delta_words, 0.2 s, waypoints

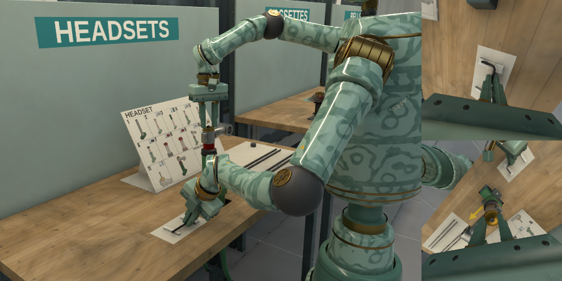R -10 293 1094, 0 100 -2, -93 -1 -37, 25. L -70 530 920, -41 86 31, 68 51 -53, 4. Base. Camera 1349, 0 30 95, 100 1 0

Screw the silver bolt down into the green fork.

R down 1 away 1 tipaway 0 L right 0 close 4 B500500500
